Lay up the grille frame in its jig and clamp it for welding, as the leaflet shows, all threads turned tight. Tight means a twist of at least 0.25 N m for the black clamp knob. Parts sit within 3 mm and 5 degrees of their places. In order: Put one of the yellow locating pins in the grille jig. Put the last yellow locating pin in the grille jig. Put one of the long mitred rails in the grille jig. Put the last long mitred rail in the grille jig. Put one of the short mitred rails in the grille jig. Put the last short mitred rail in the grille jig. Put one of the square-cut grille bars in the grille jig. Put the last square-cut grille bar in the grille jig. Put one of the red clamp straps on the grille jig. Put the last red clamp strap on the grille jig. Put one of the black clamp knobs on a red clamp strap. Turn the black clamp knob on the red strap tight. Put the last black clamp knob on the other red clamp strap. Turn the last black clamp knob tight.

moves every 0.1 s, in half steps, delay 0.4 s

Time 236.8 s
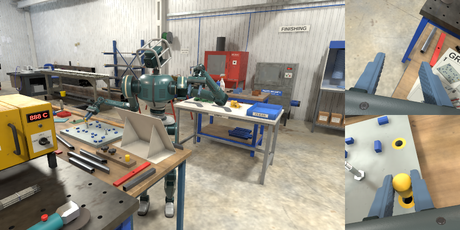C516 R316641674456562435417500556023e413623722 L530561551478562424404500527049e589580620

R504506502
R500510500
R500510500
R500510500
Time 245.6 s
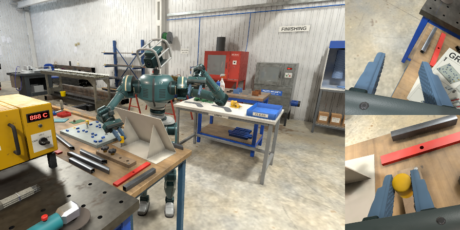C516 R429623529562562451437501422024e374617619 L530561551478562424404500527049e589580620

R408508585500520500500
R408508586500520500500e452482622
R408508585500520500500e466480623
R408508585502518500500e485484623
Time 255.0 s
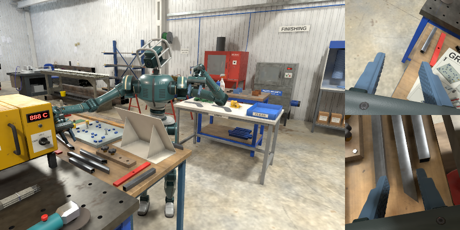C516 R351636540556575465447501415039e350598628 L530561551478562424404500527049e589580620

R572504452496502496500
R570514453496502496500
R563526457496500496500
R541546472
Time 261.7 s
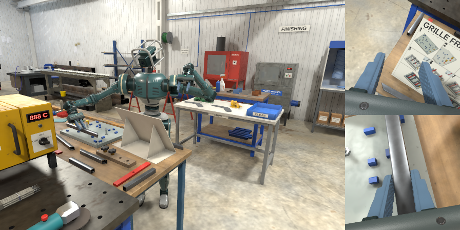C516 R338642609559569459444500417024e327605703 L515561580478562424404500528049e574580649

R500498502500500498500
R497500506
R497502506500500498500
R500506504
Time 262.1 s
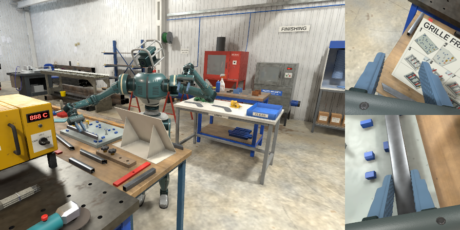C516 R338644610559570460444500417024e327605703 L515561580478562424404500528049e574580649

R500508502
R500508500
R500508500
R500508500
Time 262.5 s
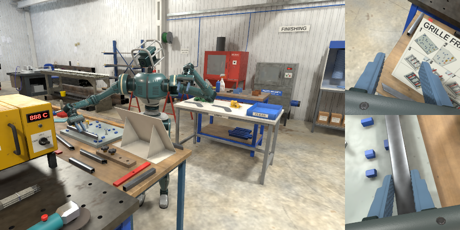C516 R338645610560569460444501417024e327606704 L515561580478562424404500528049e574580649

R500508500
R500508500
R500506500
hold
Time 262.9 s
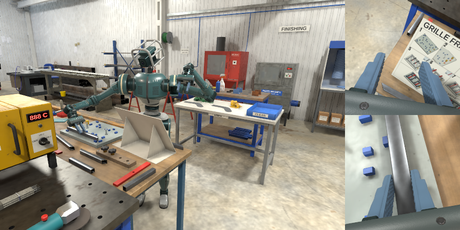C516 R338647611560569460444501417024e328606704 L515561580478562424404500528049e574580649

hold
hold
R500498500
hold
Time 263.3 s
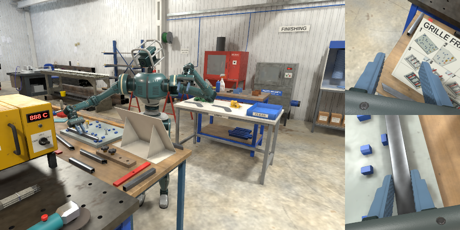C516 R338649610560569460444501417024e328607703 L515561580478562424404500528049e574580649

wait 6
R500500500500500500511
hold
hold
hold
hold
hold
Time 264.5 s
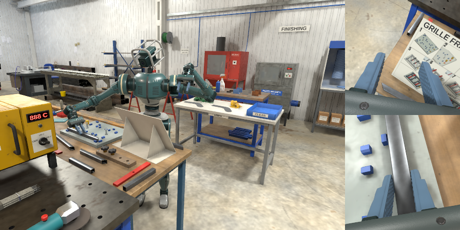C516 R338649610560569460444501417029e328607703 L515561580478562424404500528049e574580649

R502474500
R500446496502500500503
R493426473502504502500
R486422444502508504500
R482450422503510506500
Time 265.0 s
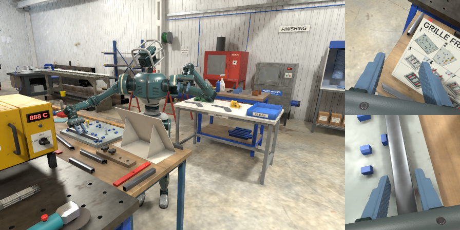C516 R338647610560569460444501417035e328606704 L515561580478562424404500528049e574580649

R478484409503510506500e506500410
R475504401503512506506e525524396
R476516391505514507500
R479520395505514507500
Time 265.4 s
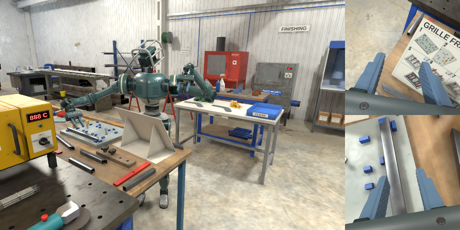C516 R336633602557571459441501419038e324601699 L515561580478562424404500528049e574580649

R483518418503510506500
R489514451502506504500
R496508479
R498504496500502502500
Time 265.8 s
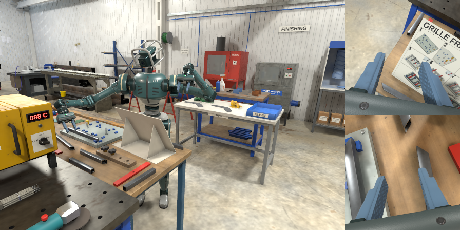C516 R331635580550575457434501425044e328602677 L515561580478562424404500528049e574580649

hold
hold
R482506518496500496500
R462512538493500491500
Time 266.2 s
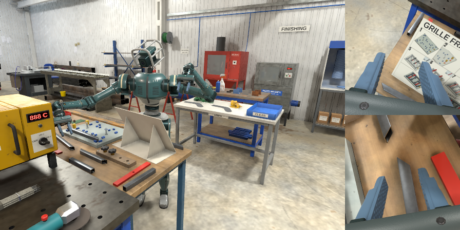C516 R329637571547577456431500428044e333601664 L515561580478562424404500528049e574580649

R441520558489500487500
R428528571486500484500
R426540572486500484500
R435550563487500487500
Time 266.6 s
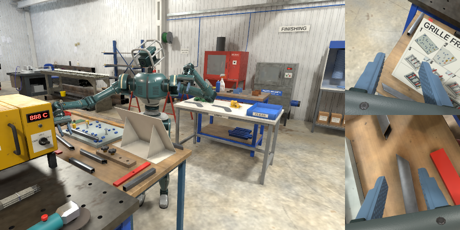C516 R326638574548575455431500428044e332601665 L515561580478562424404500528049e574580649

R462556538493500491500
R486552515
R500540502
R500528498
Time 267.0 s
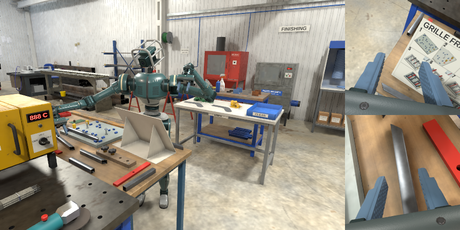C516 R311645589555565447431501428044e329602674 L515561580478562424404500528049e574580649

R500516498
hold
hold
hold
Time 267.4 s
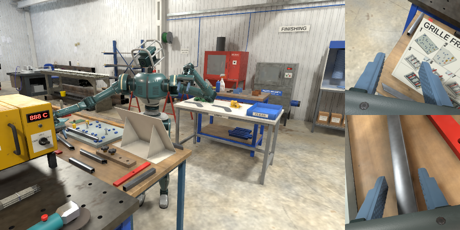C516 R308655592557562446431501428044e331603671 L515561580478562424404500528049e574580649

R500500500500500500460
R500500500500500500460
R500500500500500500460
R500498500500500500464
hold
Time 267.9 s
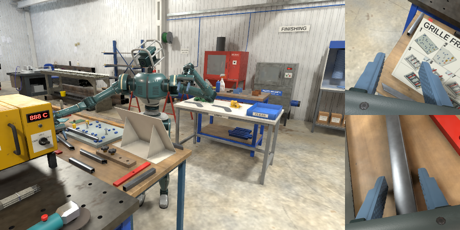C516 R308656592557562446430501428044e331603670 L515561580478562424404500528049e574580649

hold
hold
hold
hold
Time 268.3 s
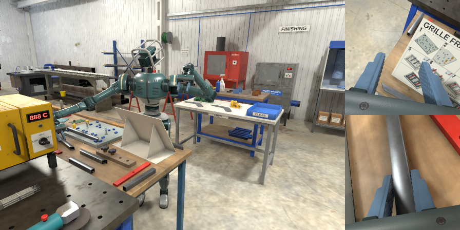C516 R308656592557562446431501428025e331603670 L515561580478562424404500528049e574580649

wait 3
R500468500
R500436502
R503404510e476490552
R510386521498498500500e475484560
R521392545498496500500
R535410566498492500500
R550444576498490500500e492500596
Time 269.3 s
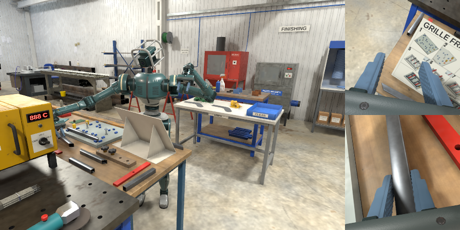C516 R308647592556563446430501428025e329602673 L515561580478562424404500528049e574580649

R556470577498490498500e509522585
R562490579498492498500
R573496586498492498500
R585502592498492500500
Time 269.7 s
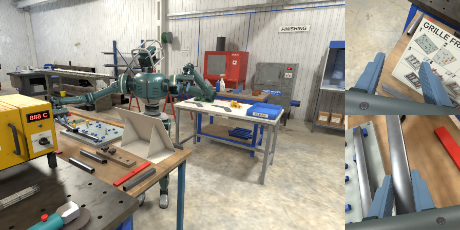C516 R313627603558563448433500426025e324598691 L515561580478562424404500528049e574580649

R591508590498494500500
R593512587500494498500
R595514585500494498500
R596518583500494498500
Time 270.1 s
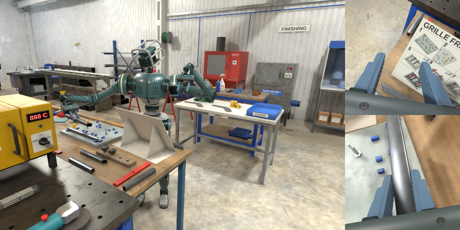C516 R328624620561562450437500422025e328605710 L515561580478562424404500528049e574580649

R596526583500494498500
R592536578498494498500
R585552572e605524566
R570562558500496498500e601522551
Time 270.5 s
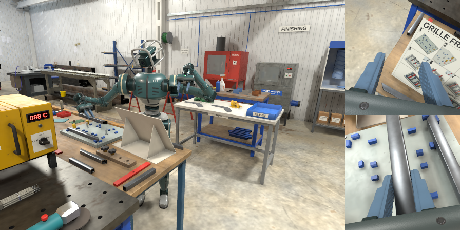C516 R348627639562562453440499420025e340614728 L515561580478562424404500528049e574580649

R544558537
R520546516
R506526505
hold
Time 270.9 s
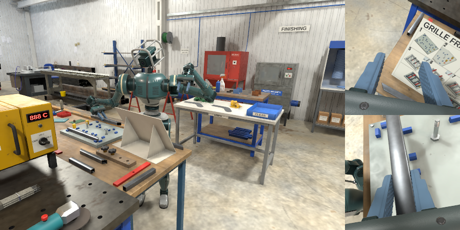C516 R367636655564562455443499418025e360620744 L515561580478562424404500528049e574580649

hold
hold
R500500502498500500500
R500502504
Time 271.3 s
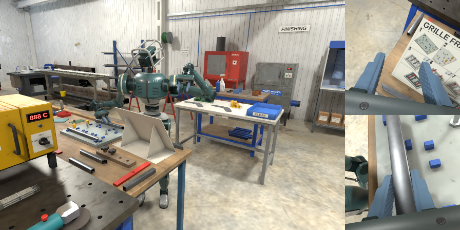C516 R372644658565562456444500417025e370621748 L515561580478562424404500528049e574580649

R500506504
R498508502
R498508500
R500508500
R500508500
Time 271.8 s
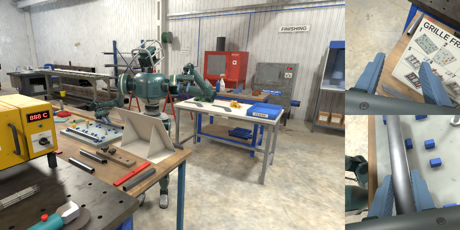C516 R371645659565562455444499417025e371621748 L515561580478562424404500528049e574580649

R500508500
R500508500
R500508500
R500506500
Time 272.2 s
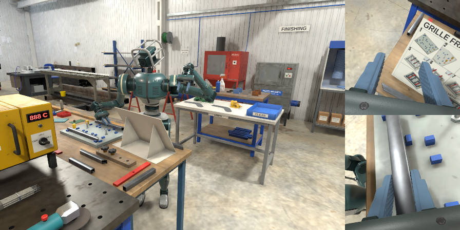C516 R371647659565562455444500417025e371622748 L515561580478562424404500528049e574580649

hold
hold
R500504500500500498510
R500502500
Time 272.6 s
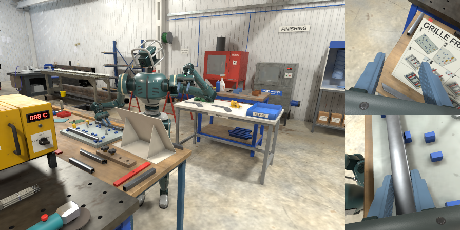C516 R371649659565562455443499418025e372622748 L515561580478562424404500528049e574580649

hold
hold
hold
hold
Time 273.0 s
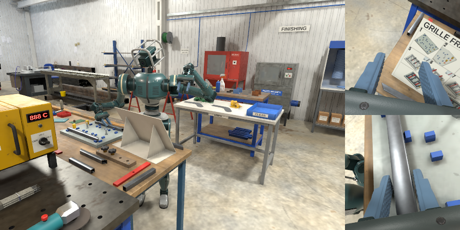C516 R371649659565561455443500418035e372622748 L515561580478562424404500528049e574580649

hold
hold
hold
R500502500
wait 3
Le505490507
Le518472522
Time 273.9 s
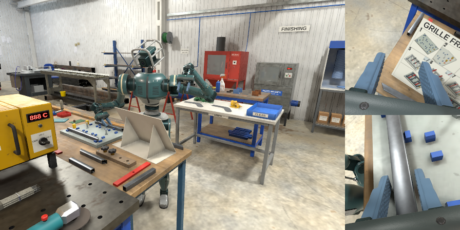C516 R371649659565561455443500418035e372622748 L515561580478562424404500528049e574580649

Le523460531
Le523460533
Le519460530
Le515464526
Re500500500 Le512470523
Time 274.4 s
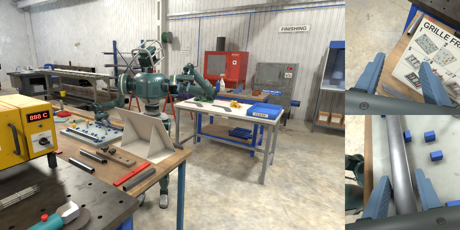C516 R371649659565561455443500418035e372622748 L515561580478562424404500528049e576577651

Le508474521
Le506476519
L500498500e506478517
Le504478515
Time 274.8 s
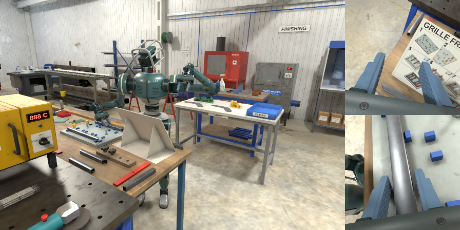C516 R371649659565561455443500418035e372622748 L515561580478562424404500528049e580569657

L500500500500500502500e502478514
Le502480514
L500500500e502480514
Le501478512
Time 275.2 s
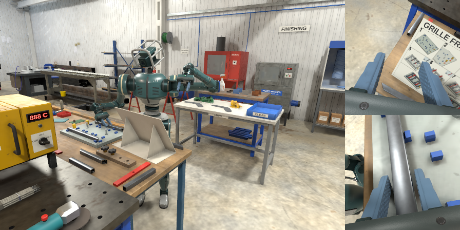C516 R371649659565561455443500418035e372622748 L515561580478562424404500528049e581563661

hold
Le501484510
Le499476512
hold
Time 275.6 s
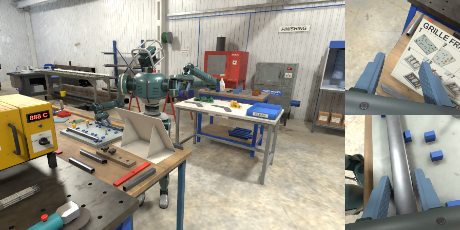C516 R371649659565561455443500418035e372622748 L515561580478562424404499528049e582559664

L498500500e499484508
Le498474514
hold
hold
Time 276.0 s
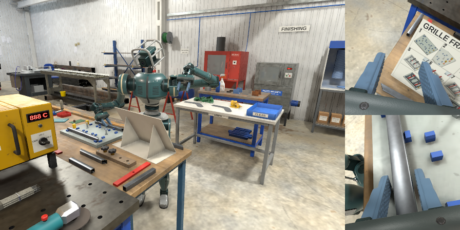C516 R371649659565561455443500418035e372622748 L515561580478562424404500528049e582555667

hold
hold
hold
R500472500 L487522507502488500500
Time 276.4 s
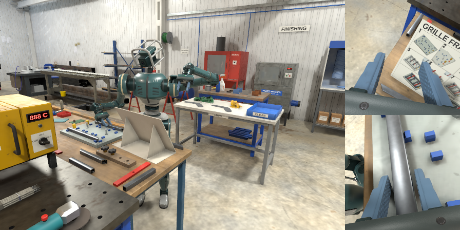C516 R371649659565561455443500418035e372622748 L515561580478562424404500528049e582551669

R500440498 L475548511504476498500
R501410488500504500500 L460572518506466499500e474460461
R501390474498508500503 L449590523508456499500
R503386450498514498500 L445598528508450499500
R502394428498520496500 L442602530508450501500
